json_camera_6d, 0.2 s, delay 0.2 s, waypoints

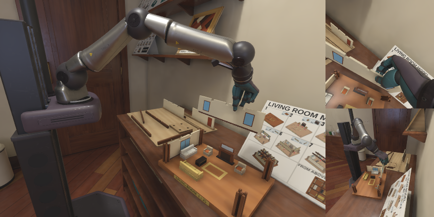R 303 -5 652, -9 91 40, 78 -19 60, 1, tips 14 38 124, 24 54 125, 6 54 126, -10 43 56, -22 42 51. Base. Camera 460, 2 -95 -32
{"arm": {"position": [0.303, -0.005, 0.652], "rotation": [-0.623, -0.360, 0.695, 0.778, -0.188, 0.600], "gripper": 0.001, "thumb": [0.014, 0.038, 0.124], "index": [0.024, 0.054, 0.125], "middle": [0.006, 0.054, 0.126], "ring": [-0.010, 0.043, 0.056], "little": [-0.022, 0.042, 0.051]}, "base": [0.000, 0.000, 0.000]}

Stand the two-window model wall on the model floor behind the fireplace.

{"arm": {"position": [0.321, 0.066, 0.623], "rotation": [-0.625, -0.359, 0.693, 0.776, -0.187, 0.603], "gripper": 0.001, "thumb": [0.016, 0.055, 0.118], "index": [0.022, 0.046, 0.122], "middle": [0.005, 0.045, 0.122], "ring": [-0.011, 0.044, 0.055], "little": [-0.021, 0.042, 0.051]}, "base": [0.000, 0.000, 0.000]}
